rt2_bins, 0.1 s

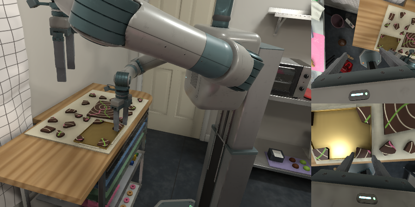R 401 -215 32, 0 0 -100, -56 -83 0, 70. L 586 105 413, 0 0 -100, 0 -100 0, 128. Base. Camera 421 842 634, -17 -90 -40, -99 14 10

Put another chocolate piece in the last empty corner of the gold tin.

0 128 128 130 128 128 128 107 128 128 128 128 128 128 0 128 128 128
